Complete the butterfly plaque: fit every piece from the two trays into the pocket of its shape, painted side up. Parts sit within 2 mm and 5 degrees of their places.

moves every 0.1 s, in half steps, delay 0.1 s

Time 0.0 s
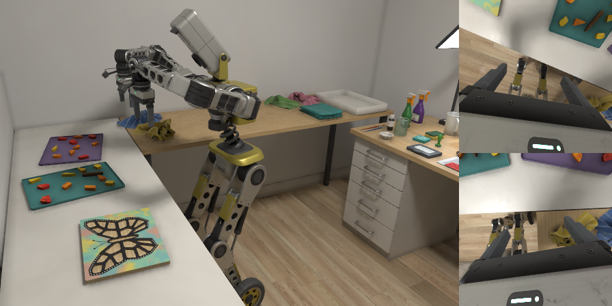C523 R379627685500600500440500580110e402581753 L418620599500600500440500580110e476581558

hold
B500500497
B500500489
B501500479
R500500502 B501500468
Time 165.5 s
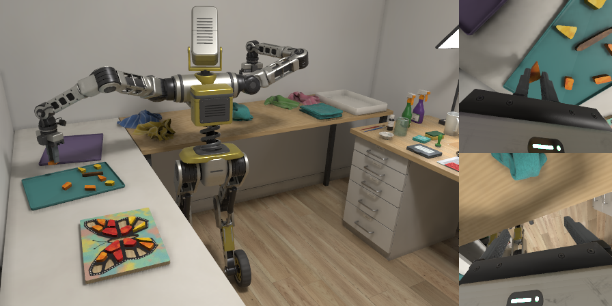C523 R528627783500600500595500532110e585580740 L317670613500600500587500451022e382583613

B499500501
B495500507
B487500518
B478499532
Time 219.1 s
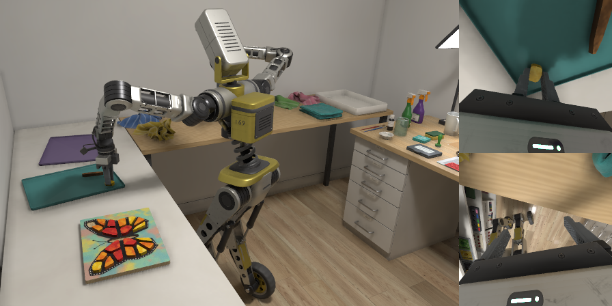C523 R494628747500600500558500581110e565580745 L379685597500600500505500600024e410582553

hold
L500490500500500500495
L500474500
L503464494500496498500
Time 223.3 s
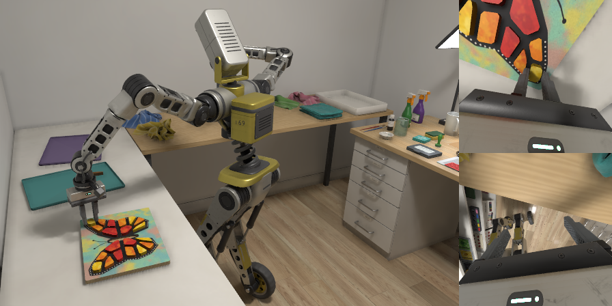C523 R494628747500600500558500581110e565581745 L386682521500600500420500440034e432574537

L502478500
L499470508500504500495
L494472521500512498500
L485476543498524498508
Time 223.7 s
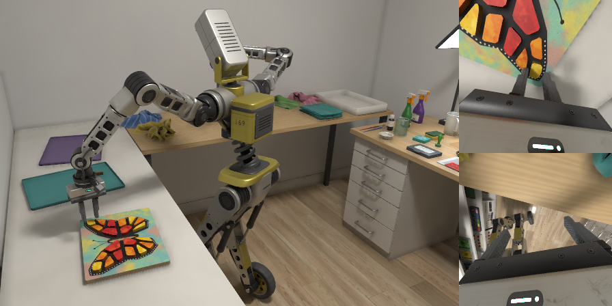C523 R494627747500600500558500581110e565580745 L386678522500600500418500442027e434571538

L478478566496538498500
L472484585496550498500
L469492599496560500500
L466496605496564500500e467496526
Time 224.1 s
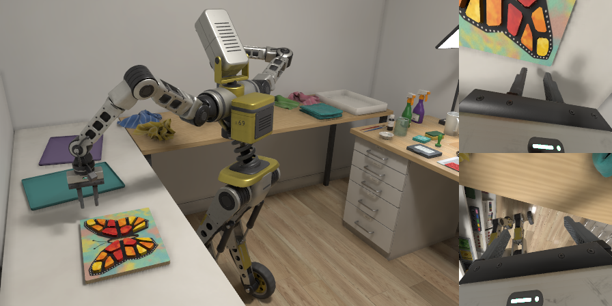C523 R494628747500600500558500581110e565580745 L381674538501600497404500470035e431568542

L466498607494564499500
L466500607494562499500
L466500609496562502500
L466500609498562502500
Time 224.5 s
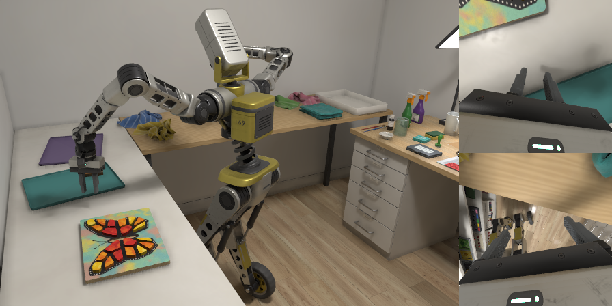C523 R494628747500600500558500581110e565580745 L373673561499600492402501518035e422570548

L464500609496562502500e456518535
L462500608496564504500e452514547
L462500608498564504500e454512553
L462504608498564504500
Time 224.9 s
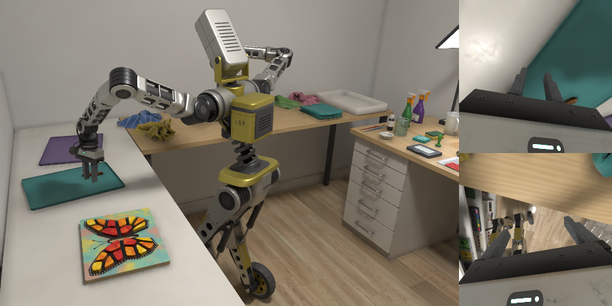C523 R494627747500600500558500581110e565580745 L365674585493599490421501562035e411573558

L461510610497564506500
L466516607499560506500
L469518595502552504500
L474518573502542504500
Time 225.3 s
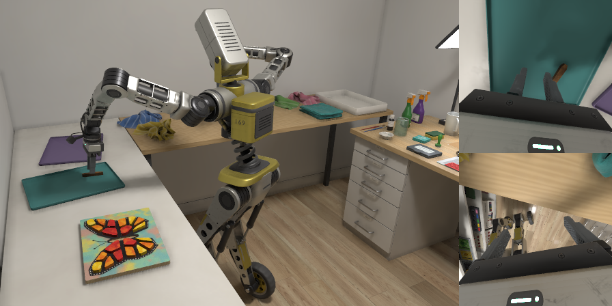C523 R494628747500600500558500581110e565580745 L357677608487599493457501590035e402577572

L482514548502528504500
L489508527502516502500
hold
hold
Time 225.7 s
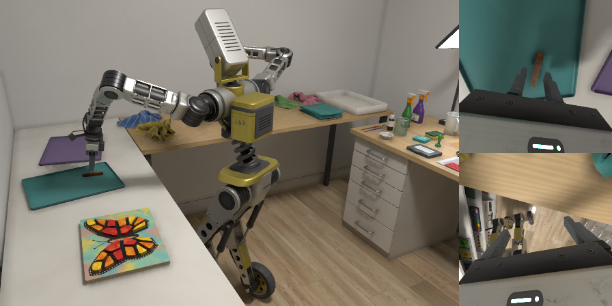C523 R494628747500600500558500581110e566580745 L354679617484599496475500597035e400580577

hold
L500506500500498502495
L500514500
L500522500500500500495
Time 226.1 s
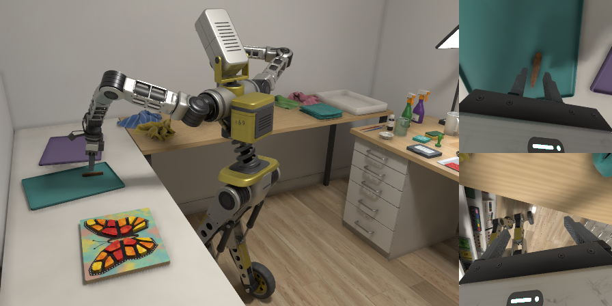C523 R494627747500600500558500581110e566580745 L354680617483599496474500597030e400580578

L500522500
L500516500
L500510502
hold
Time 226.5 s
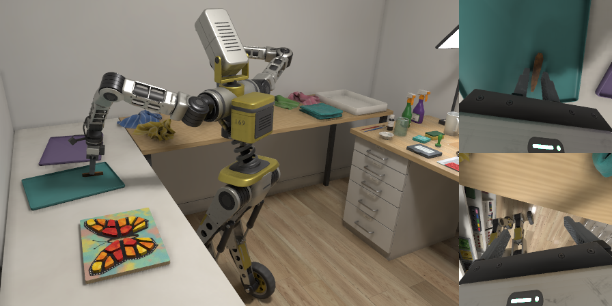C523 R494628747500600500558500581110e566580745 L354684617484599496474500597025e398582579

L500502500500500500495
hold
L500500498500500500495
hold
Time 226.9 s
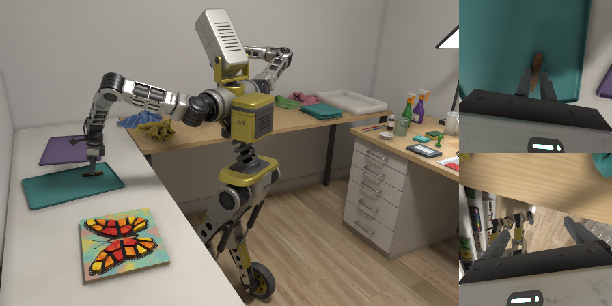C523 R494628747500600500558500581110e566580745 L354685617483599496474500597015e398582579

L500500500500500500495
hold
L500498500
L500482500
